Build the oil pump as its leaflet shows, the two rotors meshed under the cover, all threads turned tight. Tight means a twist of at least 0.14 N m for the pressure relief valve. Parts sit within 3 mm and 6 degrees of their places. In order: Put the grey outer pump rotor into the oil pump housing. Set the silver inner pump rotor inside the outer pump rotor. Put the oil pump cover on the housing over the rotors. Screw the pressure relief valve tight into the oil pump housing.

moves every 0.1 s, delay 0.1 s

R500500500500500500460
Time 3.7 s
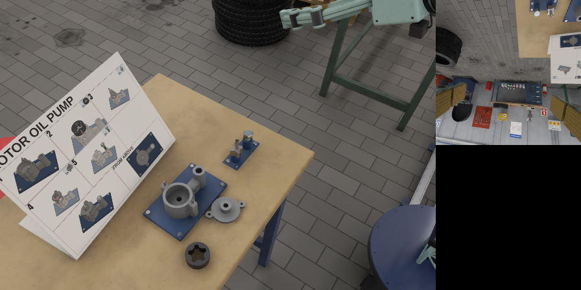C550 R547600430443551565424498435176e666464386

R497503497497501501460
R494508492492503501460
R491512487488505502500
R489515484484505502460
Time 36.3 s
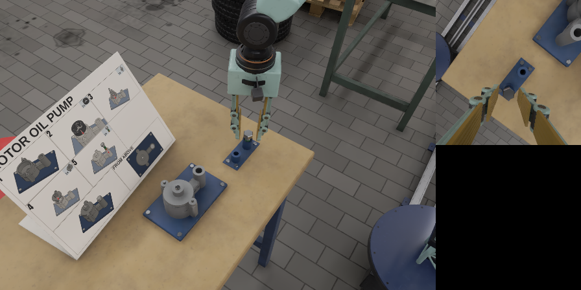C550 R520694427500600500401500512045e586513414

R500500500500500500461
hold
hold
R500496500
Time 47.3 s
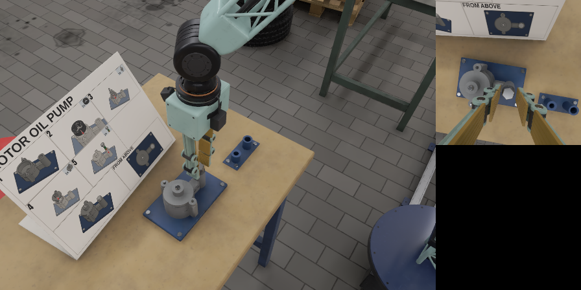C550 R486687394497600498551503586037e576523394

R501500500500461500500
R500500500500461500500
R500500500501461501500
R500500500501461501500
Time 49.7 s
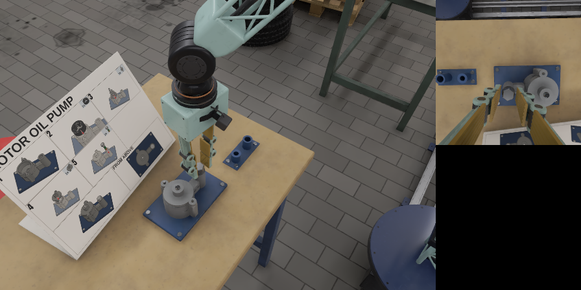C550 R486687394500600500429500430031e575524393

hold
hold
R500500500500502500500
R500500500500514500500
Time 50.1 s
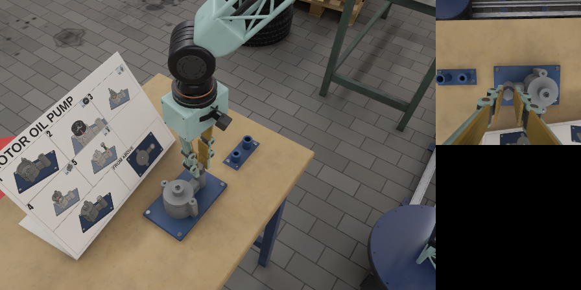C550 R486687393500600500429500430024e575524393

R500500500500530500500
R500500500500539500500
R500500500500541500500
R500500501500540500500
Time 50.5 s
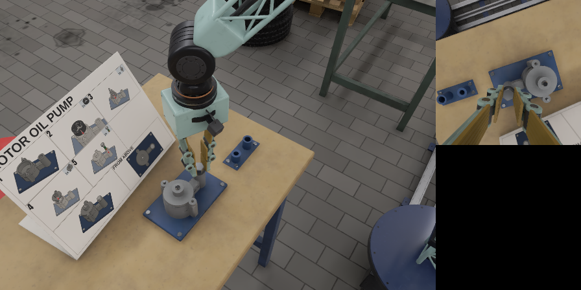C550 R486687393500600500407500462024e575524392

R500500501500540500500
R501500501500540500500
R501500500500540500500
R501501500500541500500
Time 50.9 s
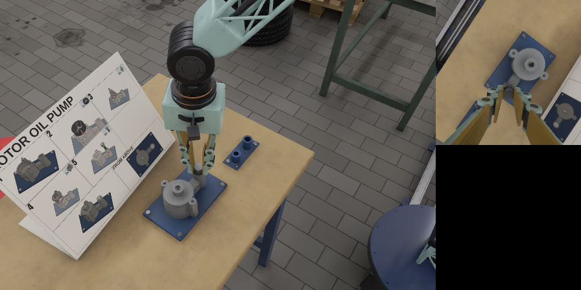C550 R486687393500600500403500522024e575525392

R501501501500541500500
R501500501500540500500
R502501501500540500500
R502501500500540500500
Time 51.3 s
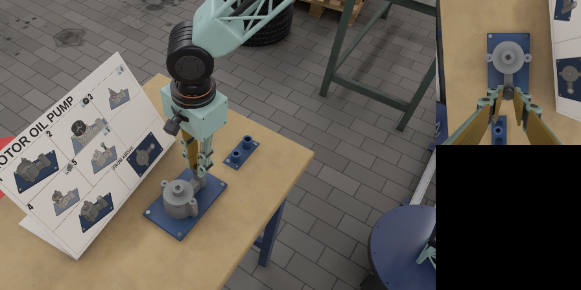C550 R486687393500600500434500575024e574525393

R502501500500541500500
R502501500500540500500
R502501500500540500500
R502501500500540500500
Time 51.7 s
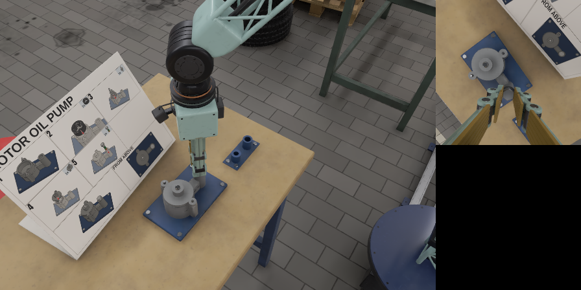C550 R486687394500600500490500599024e574525393

R502501500500541500500
R502501499500540500500
R502501499500541500500
R502501499500541500500
